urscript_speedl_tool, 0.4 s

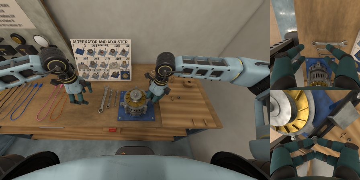R 113 439 259, 3 100 -3, 75 0 66, 8, tips 19 -12 108, 19 13 109, -19 6 107, -19 -6 108. L -258 413 253, 0 100 1, 1 -1 100, 55, tips 19 35 132, 19 -36 131, -19 -35 131, -19 35 131. Base. Head 0 54. Camera 577, 0 81 58, 100 0 0

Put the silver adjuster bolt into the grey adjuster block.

speedl(in_tool([-0.001, 0.008, 0.010, -0.01, -0.01, -0.35]), a=5) # right
rq_move(255) # right
set_thumb([0.000, 0.000, 0.000]) # right
set_index([0.000, 0.000, 0.000]) # right
set_middle([0.000, 0.000, 0.000]) # right
set_ring([0.000, 0.000, 0.000]) # right
speedl(in_tool([0.000, 0.000, 0.000, 0.00, 0.00, 0.00]), a=5) # left
rq_move(130) # left
set_thumb([0.000, 0.000, 0.000]) # left
set_index([0.000, 0.000, 0.000]) # left
set_middle([0.000, 0.000, 0.000]) # left
set_ring([0.000, 0.000, 0.000]) # left
set_base([0.000, 0.000, 0.000])
set_head([0.00, 0.00])
